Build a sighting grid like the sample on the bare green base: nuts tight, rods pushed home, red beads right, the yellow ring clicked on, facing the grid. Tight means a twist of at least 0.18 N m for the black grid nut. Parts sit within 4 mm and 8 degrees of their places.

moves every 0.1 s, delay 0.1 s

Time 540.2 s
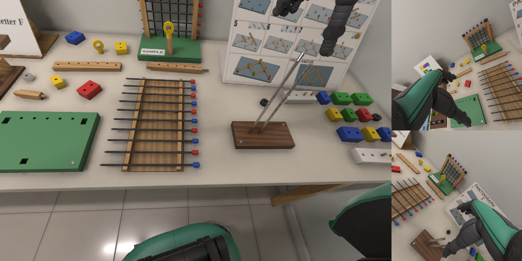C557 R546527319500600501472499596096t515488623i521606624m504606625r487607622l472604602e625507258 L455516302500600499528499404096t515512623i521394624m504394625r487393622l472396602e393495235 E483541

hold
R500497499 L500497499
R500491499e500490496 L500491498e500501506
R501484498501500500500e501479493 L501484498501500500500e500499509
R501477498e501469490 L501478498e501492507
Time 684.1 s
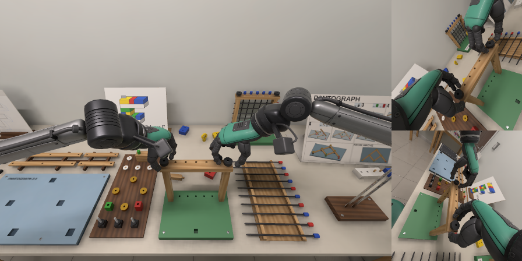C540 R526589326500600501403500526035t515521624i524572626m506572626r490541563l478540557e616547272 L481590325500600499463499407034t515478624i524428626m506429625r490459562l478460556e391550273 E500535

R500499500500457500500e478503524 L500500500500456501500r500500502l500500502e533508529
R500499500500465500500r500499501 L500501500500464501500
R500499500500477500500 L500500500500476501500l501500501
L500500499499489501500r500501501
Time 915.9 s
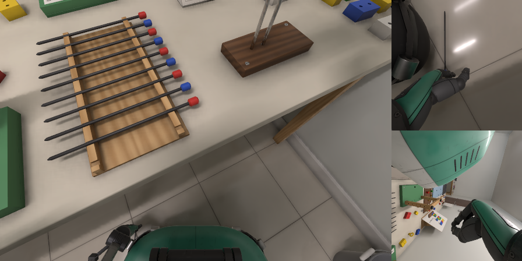C564 R499454286425550542445487418000t514538623i519549625m506544568r490541560l479540555e562511288 L414725240447561559467421552029t573428589i522387621m504382623r484363605l460378586e444597204 E500535

L502503497498500500500
L501503499
L500503501
L500504500
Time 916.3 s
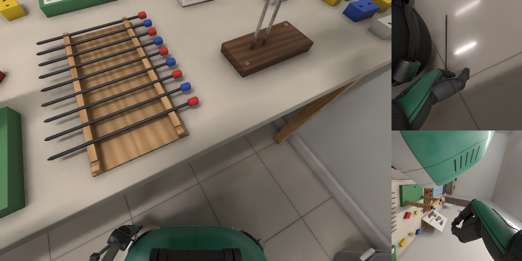C564 R499454286425550542445487418000t514538623i519549625m506544568r490541560l479540555e562511288 L415726239447562557467422554029t573428589i522387621m504382623r484363605l460378586e444597206 E500535

L500504500
L500503500
L500503501
L500503500
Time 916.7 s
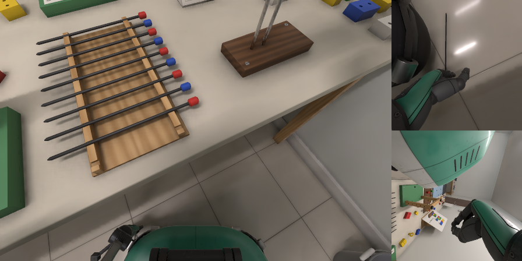C564 R499454286425550542445487418000t514538623i519549625m506544568r490541560l479540555e562511288 L415728239447562557467422554029t573428589i522387621m504382623r484363605l460378586e444597210 E500535

Rt500503499 L501502500
hold
L500501500
L500502500
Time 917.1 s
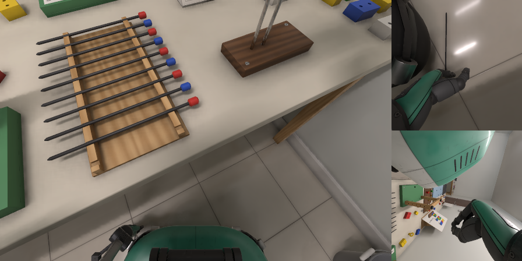C564 R499454286425550542445487418000t514538623i519549625m506544568r490541560l479540555e562511288 L415728239447562557467422554029t573428589i522387621m504382623r484363605l460378586e444597214 E500535

Le497500511
hold
hold
L500501499
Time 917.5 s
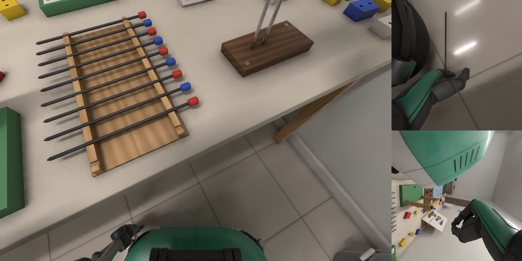C564 R499454285425550542445487417000t514538623i519549625m506544568r490541560l479540555e562511288 L415729239447562557467422554029t573428589i522387621m504382623r484363605l460378586e443597217 E500535

Le498500506
L500500500
hold
hold
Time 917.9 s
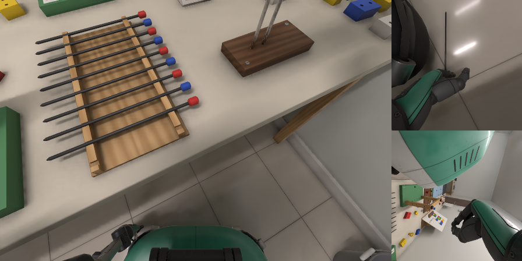C564 R499454285425550542445487418000t514538623i519549625m506544568r490541560l479540555e562510288 L415729239447562557467422554029t573428589i522387621m504382623r484363605l460378586e443597218 E500535

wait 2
Lm500493497
hold
Lm500493497
Lm500495498
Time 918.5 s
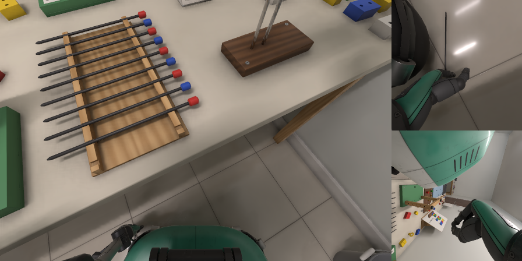C564 R499454285425550542445487417000t514538623i519549625m506544568r490541560l479540555e562511288 L415729239447562557467422554031t573428589i522387621m504377621r484363605l460378586e443597218 E500535

hold
Lm500497499
Lm500497499
hold
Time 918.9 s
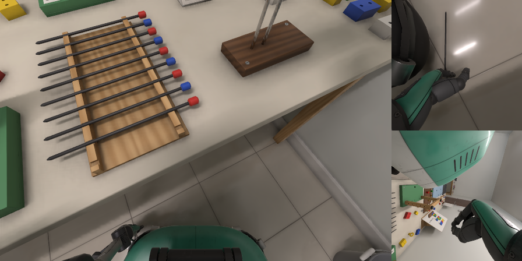C564 R499454285425550542445487418000t514538623i519549625m506544568r490541560l479540555e562511288 L415729239447562557467422554034t573428589i522387621m504373619r484363605l460378586e443597218 E500535

Lm500497499
Lm500497499
Lm500496498
Lm499495498
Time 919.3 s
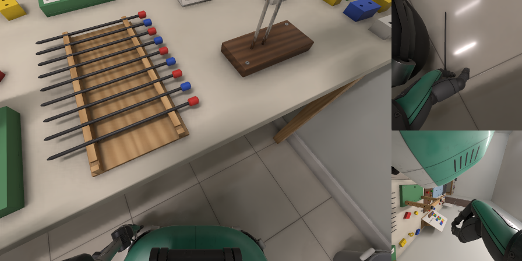C564 R499454285425550542445487418000t514538623i519549625m506544568r490541560l479540555e562511288 L415729239447562557467422554035t573428589i522387621m505371619r484363605l460378586e443597218 E500535

Lm498495497
Lm497494497r501500501
Lm497493496
Lm496493496r502501501
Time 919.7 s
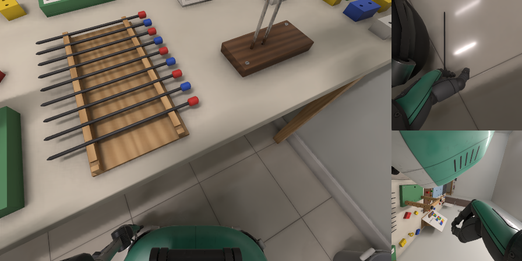C564 R499454285425550542445487418000t514538623i519549625m506544568r490541560l479540555e562511288 L415729239447562557467422554035t573428589i522387621m505369619r483362605l460378586e442597219 E500535

L501499500500500500500r502499499
Lm495493496r502498497
Lr503498497
L501500499m496494496r502498497
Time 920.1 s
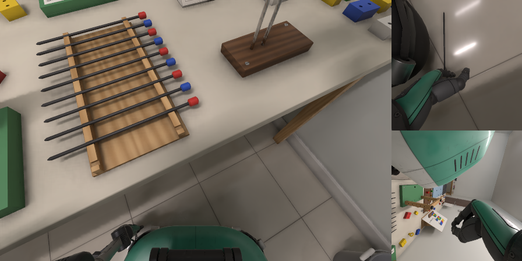C564 R499454286425550542445487417000t514538623i519549625m506544568r490541560l479540555e562511288 L415729239447563557467423554036t573428589i522387621m504368618r484361604l460378586e442597219 E500535

Lr502501501
Lr500504504
Lr499503504e502501495
L500499500m497495497r497504504
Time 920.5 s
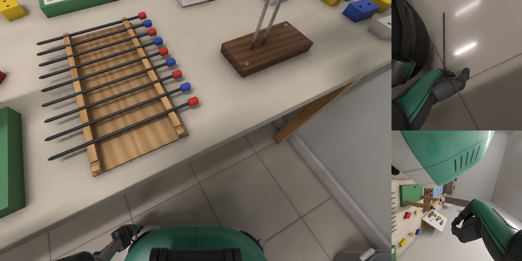C564 R499454286425550542445487418000t514538623i519549625m506544568r490541560l479540555e562511288 L415729239447563557467423555036t573428589i522387621m503368619r485360602l460378586e442597220 E500535

L500498500r497505504e505501486
L500497500m498495497r498505504e507500481
L500495500r501504503
L500494500r505502502
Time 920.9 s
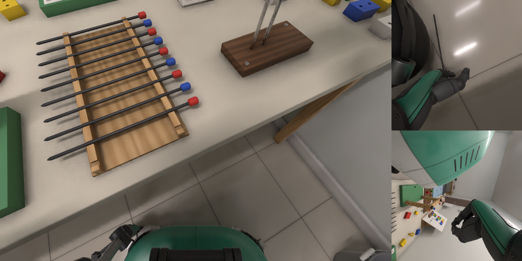C564 R499454286425550542445487418000t514538623i519549625m506544568r490541560l479540555e562511288 L415729239447563557467423555037t573428589i522387621m502366618r480364606l460378586e444597216 E500535

L500493500m498498498r505500500
L500493500m498498498r505497497
Lr501496497
Lr499498498
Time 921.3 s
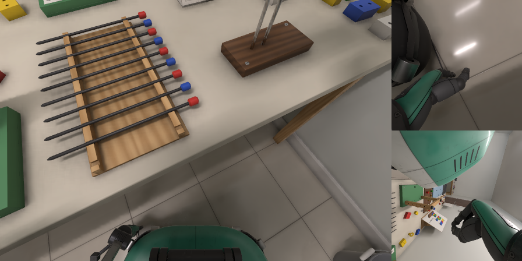C564 R499454286425550542445487417000t514538623i519549625m506544568r490541560l479540555e562511288 L415727239447563557467423554038t573428589i522387621m500363615r485365607l460378586e445597207 E500535

Rt501503500 Lr498499500
hold
Lr499500500
Ri499500500
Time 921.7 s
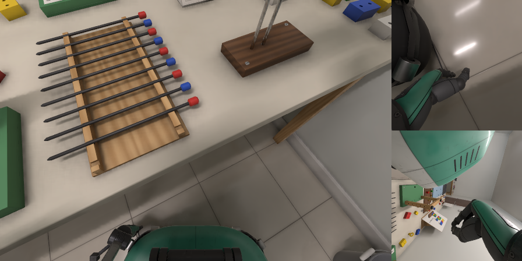C564 R499454286425550542445487417000t514538623i519549625m506544568r490541560l479540555e562511288 L415726239447563557467423554039t573428589i522387621m500362614r484362605l460378586e445597206 E500535

Rt500503499
hold
Ri500499499
Rt501503499
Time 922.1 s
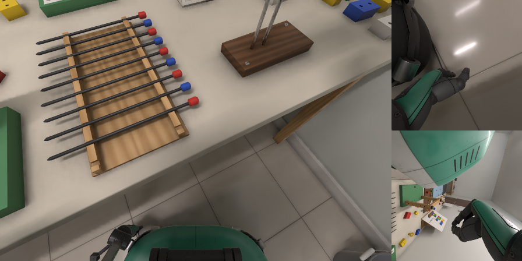C564 R499454286425550542445487417000t514539623i518551626m506544568r490541560l479540555e562511288 L415726239447563557467423554039t573428589i522387621m500362614r484363605l460378586e445597206 E500535

hold
hold
Ri500501500
Rt501503499
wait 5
Lm502507504r500501501
Lm504507504
Lm504507504
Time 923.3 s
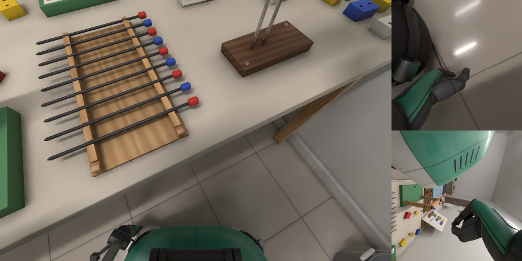C564 R499454286425550542445487418000t514538623i518549625m506544568r490541560l479540555e562511288 L415726239447563557467423554038t573428589i522387621m500363615r484363605l460378586e445597207 E500535

Lm502507504
Lm501507503
Ri500502500 Lm500507503
Lm500507503
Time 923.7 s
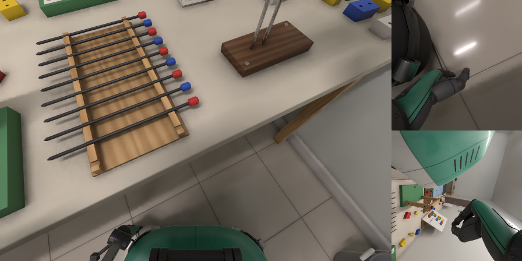C564 R499454286425550542445487418000t514538623i518549625m506544568r490541560l479540555e562511288 L415726239447563557467423554033t573428589i522387621m504373620r484364606l460378586e445597207 E500535

Lm500507503
Ri500502500
Rt500502499i500502500
Ri500502500 Lm500502500
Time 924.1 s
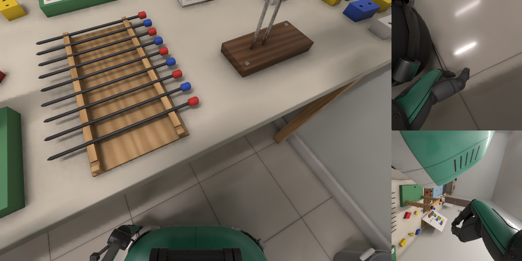C564 R499454286425550542445487418000t514538623i518549625m506544568r490541560l479540555e562511288 L415726239447563557467423554029t573428589i522387621m504382624r484364606l460378586e445597207 E500535

Ri500502500
Rt501503499i500502500
Ri500502500 L500497500
Ri500502500 L500494500500499500500
Ri500502500 L498494500501496501500
Ri500502500 L497496500503492501500
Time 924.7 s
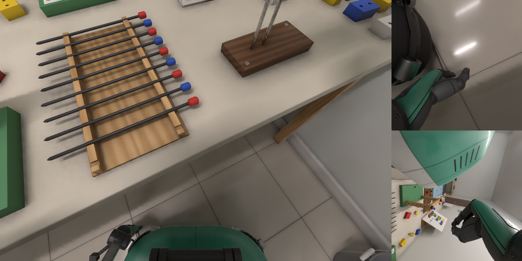C564 R499454286425550542445487418000t514538623i518549625m506544568r490541560l479540555e562511288 L415725239446563557467423554028t573428589i522387621m504384624r484364606l460378586e445597204 E500535

Ri500502500 L496498500503490501500
Ri500502500 L500500500500500500500
Ri500502500
Ri500502500
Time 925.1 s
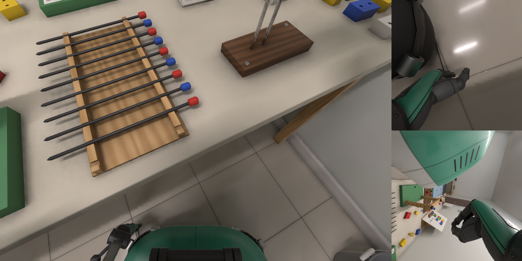C564 R499454286425550542445487418000t514538623i518549625m506544568r490541560l479540555e562511288 L414724239442561554463421549028t573428589i522387621m504384624r484364606l460378586e446597204 E500535

Ri500502500
Ri500502500
Ri500502500
Ri500502500
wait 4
L500499501500499500500
L499499503501497500500e496500500
L498498506502495500500e492500501
L497497506502492500500e488499502
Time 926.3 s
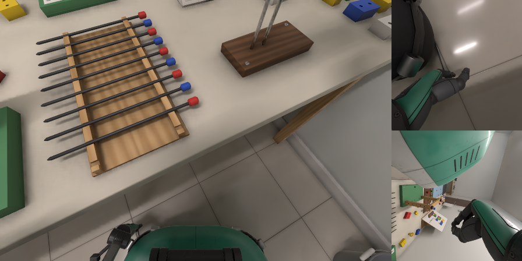C564 R499454286425550542445487418000t514538623i519549625m506544568r490541560l479540555e562511288 L414724239442561554464421550028t573428589i522387621m504384624r484364606l460378586e445597204 E500535

L498497506503490500500e486499502
L497497502503489501500e485499502
L497497499503488502500e484499501
L496497496503489502500e485498501
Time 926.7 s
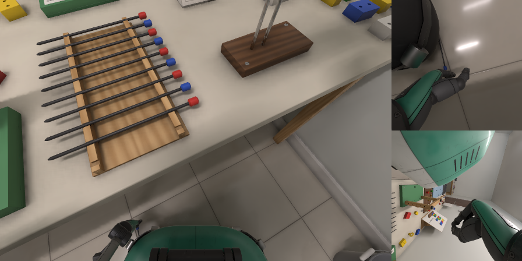C564 R499454286425550542445487417000t514538623i519549625m506544568r490541560l479540555e562511288 L413723241435559548458419542028t573428589i522387621m504384624r484364606l460378586e440596204 E500535

Ri500501500 L496497493503490502500e486498501
L496497492503492502500e489498501
L497498494502494501500e492499500
L498499496e496500500
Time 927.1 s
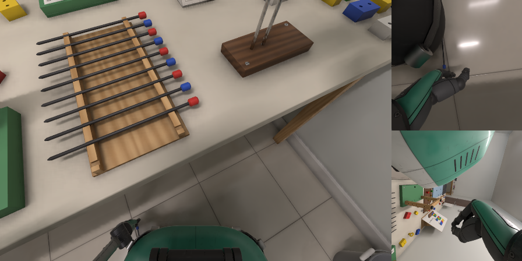C564 R499454286425550542445487417000t514538623i519549625m506544568r490541560l479540555e562511288 L411722239427555541456416533028t573428589i522387621m504384624r484364606l460378586e434596205 E500535

L499500499500498500500e499500500
hold
L500500500
hold
